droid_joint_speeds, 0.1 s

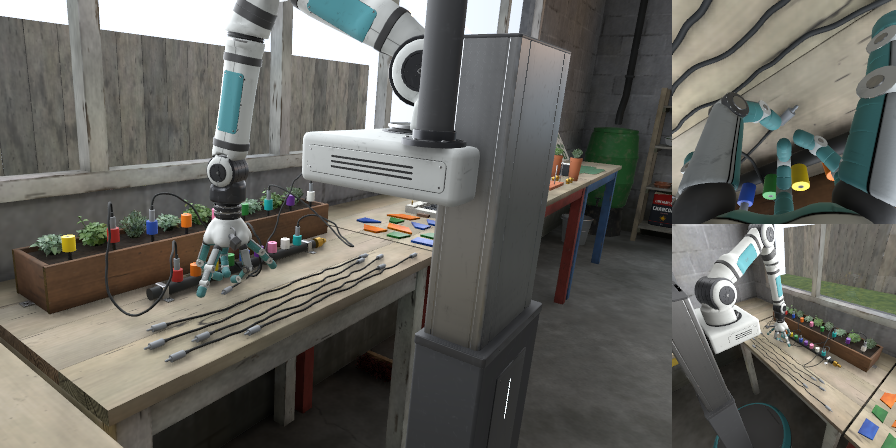R joints -18 54 117 1 9 12, 451 130 31, 0 0 -100, 100 9 0, 22, tips 0 -19 133, 113 -36 129, 11 15 132, -11 15 132, -113 -37 129. Torso joints 871. Base. Camera -383 826 455, 59 -77 -25, -78 -62 5

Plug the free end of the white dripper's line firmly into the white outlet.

[0.02, 0.19, -0.11, -0.01, -0.08, -0.18, 0.86, 0.000, 0.000, 0.000, 0.000, 0.000, 0.000, 0.000, 0.000, 0.000, 0.000, 0.000, 0.000, 0.000, 0.000, 0.000, 0.000, 0.000, 0.000, 0.00]
